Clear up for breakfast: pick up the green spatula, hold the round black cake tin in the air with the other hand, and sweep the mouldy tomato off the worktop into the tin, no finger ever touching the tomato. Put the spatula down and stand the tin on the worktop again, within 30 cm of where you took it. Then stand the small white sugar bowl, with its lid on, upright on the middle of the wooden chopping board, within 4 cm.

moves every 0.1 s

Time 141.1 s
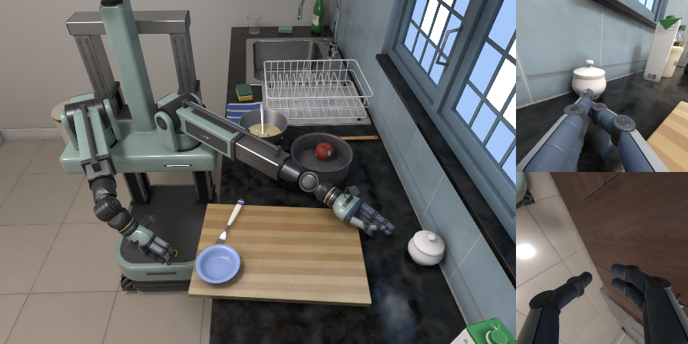C544 R422747406557580481575440473027t500477645i512521647m488521647e376696440 L583702400575513435434500425000t500481640i512479658m488481657e518693455

hold
Lm500502500
Lt500486488m500501500
Li500505498m500501500
Li500505498
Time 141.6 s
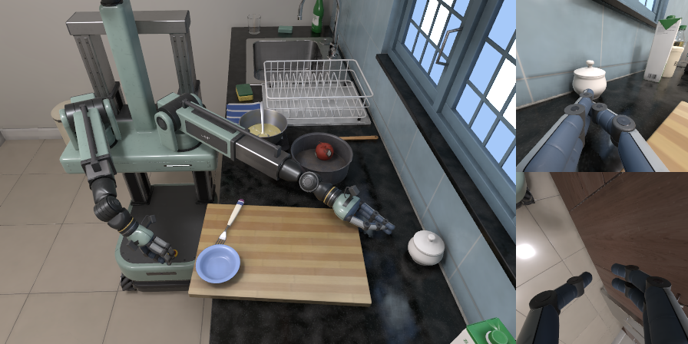C544 R422747406557580481575440473027t500477645i512521647m488521647e376696440 L583702400575513435434500425000t500481640i512479657m488480658e518693455

Lt500486489i500505498
Lt500486488i500505497
Lt500488490
Lt500487489
Lt500487490i500505498
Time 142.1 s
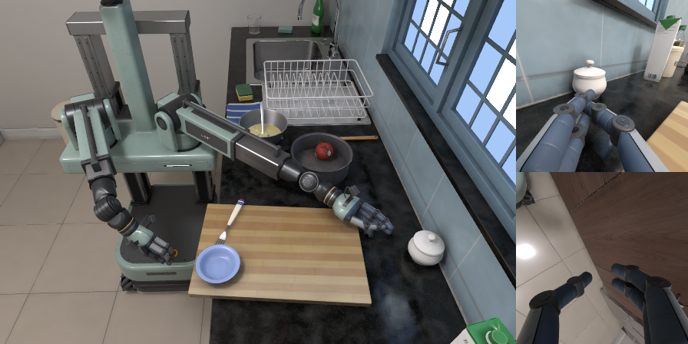C544 R422747406557580481575440473027t500477645i512521647m488521647e376696440 L583702400575513435434500425000t500479640i512482655m488479658e518693455

Lt500487490i500503500
hold
Lt500497498i500498501m500498500
Lt500525513i500480502m500481500
Lt500558516i500462498m500463496
Lt500591506i500450492m500447489
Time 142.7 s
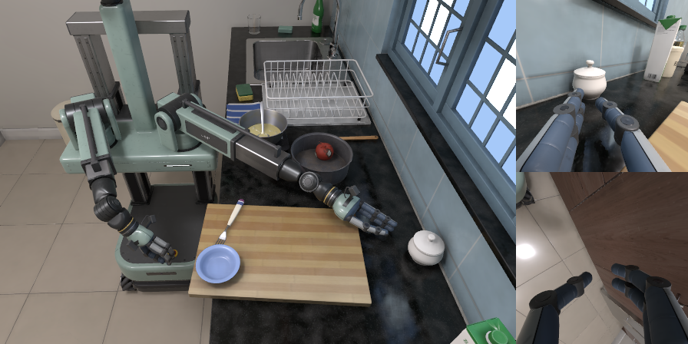C544 R422747406557580481575440473027t500477645i512521647m488521647e376696440 L583702400575513435434500425037t500513655i512457657m488459657e518693455

Lt500578494i500458488m500459490
Lt500548490i500472491
Lt500522492i500484494m500482492
Lt500507497i500491496m500489495
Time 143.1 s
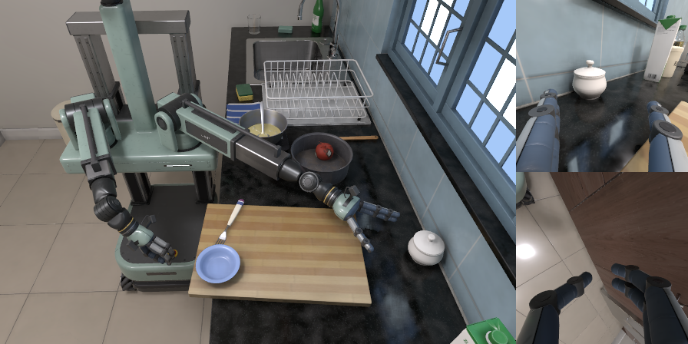C544 R422747406557580481575440473027t500477645i512521647m488521647e376696440 L583702400575513435434500425126t500576646i512426649m488427649e518693455

L500499500t500501500i500499498m500497497
L505497499501499501500t500488500i500511498m500511498
L512495497503498503500i500511498m500513499
L518493495504497505500i500508497
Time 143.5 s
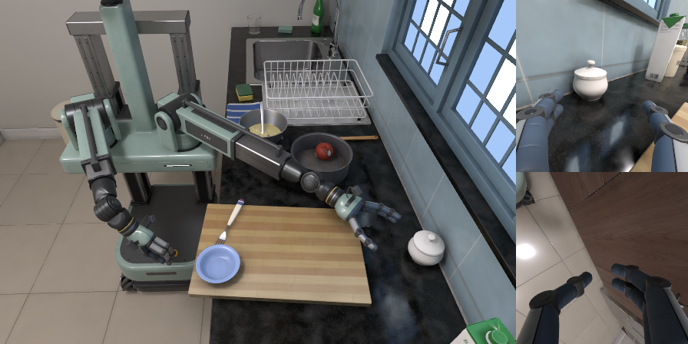C544 R422747406557580481575440473027t500477645i512521647m488521647e376696440 L586702399575516436435500424112t500566647i512438649m488436647e519692454

L522492494504496505500t500493499i500503497m500507499
L523493495505496506500t500494500i500501499m500503500
L523492495505496505500t500498500i500503500m500504500
L522491495505496506500i500503500
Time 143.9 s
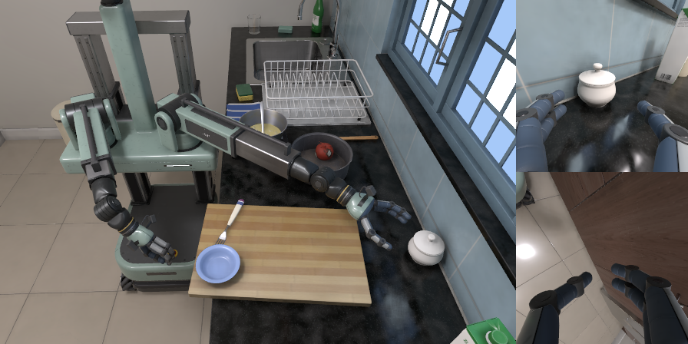C544 R422747406557580481575440473027t500477645i512521647m488521647e376696440 L593700398576524440438500421103t500561646i512440647m488441647e525686450

L522492494504496505500t500499499i500503500m500502500
L517493495503497504500t500501500i500501500
Lt500491501i500507501m500508501
L503497499501499501500t500499500i500501500m500501500
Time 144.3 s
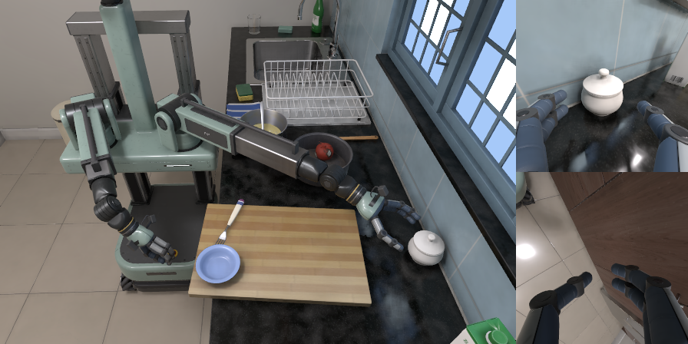C544 R422747406557580481575440473027t500477645i512521647m488521647e376696440 L599698396577529443441500419096t500558646i512444647m488445647e531681446

L500499500t500490501i500507501m500507501
Lt500502499i500498499m500497499
hold
L501501498
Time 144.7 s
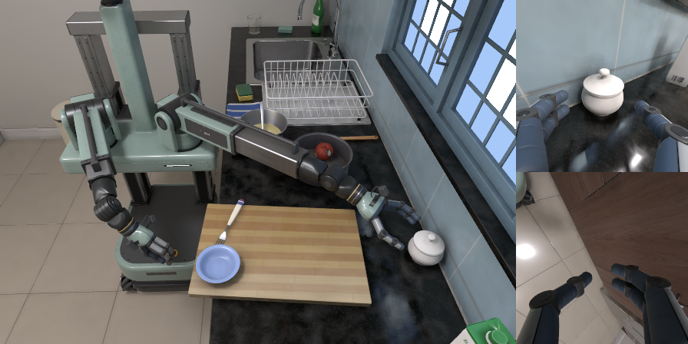C544 R422747406557580481575440473027t500477645i512521647m488521647e376696440 L599698396577529444441500419096t500558646i512444647m488444647e531681445

L508507493m500498500
L515514487
L523518482500501500500
L526518480
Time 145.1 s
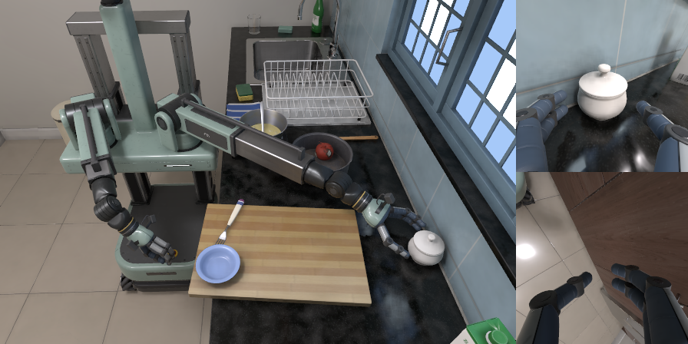C544 R422747406557580481575440473027t500477645i512521647m488521647e376696440 L604703392577530443441500420099t500559645i512443646m488443647e535684442

L525514481
L520510485
L512505490
hold
